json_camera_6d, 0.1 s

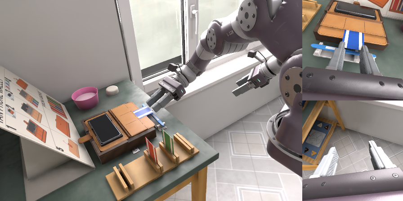R 379 -55 911, -52 45 73, 49 -55 68, 69. L 7 17 779, -74 66 -12, -51 -43 75, 34. Base. Camera 499, -12 -82 -56
{"right": {"position": [0.379, -0.055, 0.911], "rotation": [-0.704, -0.707, -0.066, 0.486, -0.548, 0.681], "gripper": 0.069}, "left": {"position": [0.007, 0.017, 0.779], "rotation": [-0.444, -0.614, -0.652, -0.508, -0.427, 0.748], "gripper": 0.034}, "base": [0.000, 0.000, 0.000]}

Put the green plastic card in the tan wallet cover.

{"right": {"position": [0.378, -0.055, 0.911], "rotation": [-0.705, -0.706, -0.066, 0.486, -0.548, 0.681], "gripper": 0.070}, "left": {"position": [-0.008, 0.025, 0.773], "rotation": [-0.456, -0.602, -0.656, -0.508, -0.428, 0.747], "gripper": 0.034}, "base": [0.000, 0.000, 0.000]}
